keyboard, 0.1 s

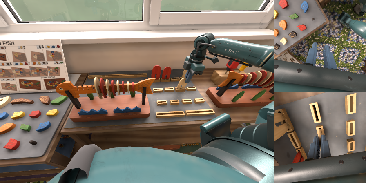R 287 361 456, 0 100 0, 6 0 -100, 5. L -411 183 80, -1 100 0, 73 1 -68, 17. Base. Head -24 45. Camera 1173, 0 71 71, 100 0 0

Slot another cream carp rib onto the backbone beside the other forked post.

R> r12 x1
